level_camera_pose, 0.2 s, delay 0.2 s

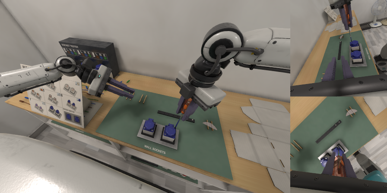R 147 329 208, -1 100 -1, 40 0 -92, 25. L -66 330 322, 83 55 0, -12 19 -97, 20. Base. Camera 545, 0 74 68, 100 0 0
R537582302499600499540500408025 L483582331583555500488519403020 B500500500

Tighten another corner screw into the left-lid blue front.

R537583302499600499529500404000
